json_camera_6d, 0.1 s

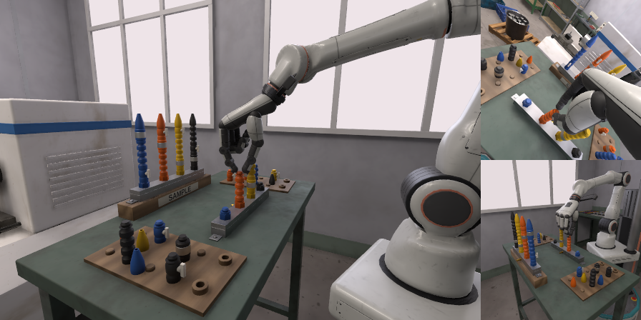R -2 17 625, -1 98 20, -98 -5 18, 0, tips 22 50 175, 23 80 177, 9 62 102, -14 57 90, -31 56 82. Base. Camera 1108, 1 -98 -20
{"arm": {"position": [-0.002, 0.017, 0.625], "rotation": [-0.189, 0.195, -0.962, -0.982, -0.051, 0.183], "gripper": 0.000, "thumb": [0.022, 0.050, 0.175], "index": [0.023, 0.080, 0.177], "middle": [0.009, 0.062, 0.102], "ring": [-0.014, 0.057, 0.090], "little": [-0.031, 0.056, 0.082]}, "base": [0.000, 0.000, 0.000]}

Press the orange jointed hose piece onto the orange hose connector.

{"arm": {"position": [-0.002, 0.010, 0.625], "rotation": [-0.189, 0.195, -0.962, -0.982, -0.048, 0.183], "gripper": 0.000, "thumb": [0.021, 0.050, 0.176], "index": [0.022, 0.082, 0.177], "middle": [0.009, 0.062, 0.105], "ring": [-0.014, 0.057, 0.093], "little": [-0.030, 0.056, 0.084]}, "base": [0.000, 0.000, 0.000]}
